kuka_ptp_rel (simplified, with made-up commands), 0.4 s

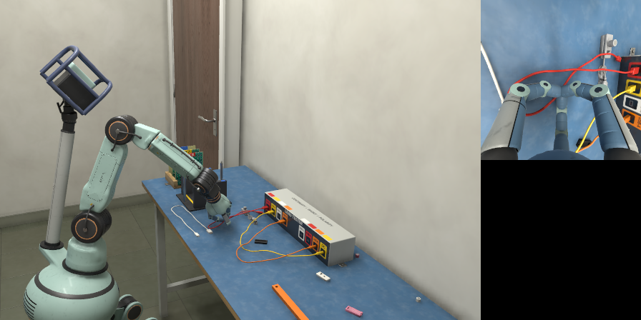R joints 44 3 114 52 47 -31, 438 -231 824, 50 14 -86, 64 -73 25, 0, tips 0 -6 133, 4 3 134, -6 5 134. Torso joints 22. Base. Camera -594 -1482 1669, 62 71 -34, 75 -66 2

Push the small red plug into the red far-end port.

PTP_REL {A1 0.46, A2 -1.40, A3 -1.74, A4 -2.07, A5 2.32, A6 2.86}
GRIP(0.2)
SET_thumb({thumb_x 0.0, thumb_y -3.6, thumb_z 3.5})
SET_index({index_x 3.5, index_y 2.5, index_z 5.1})
SET_middle({middle_x -4.5, middle_y 2.5, middle_z 5.0})
